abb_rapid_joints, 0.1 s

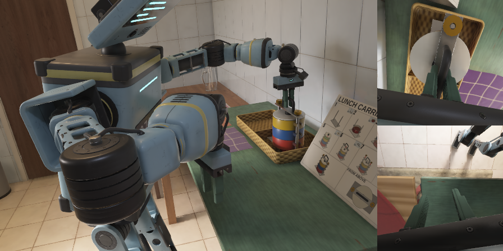R joints 106 58 -97 136 95 -88 42, 297 -226 1068, -1 -1 -100, -58 81 0, 45. L joints 106 50 -102 69 96 -86 -50, 544 417 1067, 1 0 -100, -93 -36 -1, 11. Torso joints 518. Base. Camera 397 -837 1482, -21 91 -36, 98 18 -11
T_ROB_R: MoveAbsJ [106.1,58.1,-96.5,135.9,94.7,-87.9,41.8], vmax, fine, tool0;
T_ROB_R: g_MoveTo 44.8;
T_ROB_L: MoveAbsJ [105.6,49.7,-101.8,69.3,96.5,-86.3,-49.8], vmax, fine, tool0;
T_ROB_L: g_MoveTo 10.8;
Set_torso [518.4];
Set_base [0.0,0.0,0.0];

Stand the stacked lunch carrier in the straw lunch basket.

T_ROB_R: MoveAbsJ [105.9,58.3,-96.7,136.0,94.6,-87.8,41.8], vmax, fine, tool0;
T_ROB_L: MoveAbsJ [105.3,49.7,-101.6,69.5,96.3,-86.3,-49.7], vmax, fine, tool0;
T_ROB_L: g_MoveTo 0.0;
Set_base [0.0,-0.1,0.0];
